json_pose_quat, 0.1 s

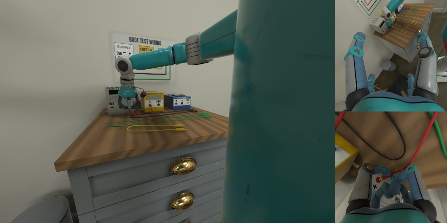R 589 -449 40, 28 -22 -93, 61 80 0, 5, tips 0 -10 113, 7 0 74, 0 8 111, -5 0 74. L 385 127 428, 26 -79 -55, -87 -45 23, 126, tips 0 73 123, 73 0 123, 0 -73 123, -73 0 123. Base. Head -58 13. Camera 127 -79 156, 52 -83 -23, -85 -53 0
{"right": {"position": [0.589, -0.449, 0.040], "rotation": [0.172, 0.314, 0.932, -0.060], "gripper": 0.005, "thumb": [0.000, -0.010, 0.113], "index": [0.007, 0.000, 0.074], "middle": [0.000, 0.008, 0.111], "ring": [-0.005, 0.000, 0.074]}, "left": {"position": [0.385, 0.127, 0.428], "rotation": [0.328, 0.778, -0.411, 0.343], "gripper": 0.126, "thumb": [0.000, 0.073, 0.123], "index": [0.073, 0.000, 0.123], "middle": [0.000, -0.073, 0.123], "ring": [-0.073, 0.000, 0.123]}, "base": [0.000, 0.000, 0.000], "head": [-1.011, 0.230]}

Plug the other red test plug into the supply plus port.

{"right": {"position": [0.591, -0.451, 0.042], "rotation": [0.145, 0.313, 0.937, -0.051], "gripper": 0.000, "thumb": [0.000, 0.007, 0.095], "index": [0.075, 0.000, 0.121], "middle": [0.000, -0.014, 0.089], "ring": [-0.076, 0.000, 0.122]}, "head": [-1.010, 0.230]}
